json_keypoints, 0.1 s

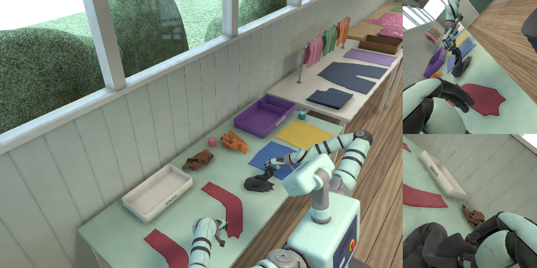R 467 -318 113, 33 13 -94, 87 35 35, 4, tips 13 34 102, 17 50 105, 4 51 105. L 412 176 138, 2 -10 -99, -17 98 -10, 48, tips 13 -9 105, 18 -70 105, 4 -69 105. Base. Camera -84 792 1267, 55 -58 -59, -75 -66 -5
{"right": {"points": [428.3, -333.5, 225.5, 457.0, -322.0, 109.0, 477.7, -313.5, 117.3], "thumb": [13.4, 34.1, 102.3], "index": [17.2, 49.9, 104.7], "middle": [3.8, 51.2, 104.6]}, "left": {"points": [409.8, 188.4, 257.0, 406.0, 209.6, 134.1, 417.8, 142.6, 141.2], "thumb": [12.7, -8.8, 104.7], "index": [17.9, -70.0, 105.0], "middle": [3.6, -69.4, 105.2]}, "base": [0.0, 0.0, 0.000]}

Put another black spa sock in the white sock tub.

{"right": {"points": [446.8, -327.9, 244.2, 479.7, -315.8, 129.0, 497.2, -309.7, 136.4], "thumb": [14.4, 43.1, 98.9], "index": [16.8, 41.0, 101.5], "middle": [3.3, 48.2, 103.4]}, "left": {"points": [409.9, 188.7, 256.9, 406.1, 209.9, 134.0, 417.9, 142.6, 141.2], "thumb": [12.5, -8.5, 104.7], "index": [17.9, -70.2, 105.0], "middle": [3.7, -69.6, 105.3]}, "base": [-0.2, 0.0, 0.000]}
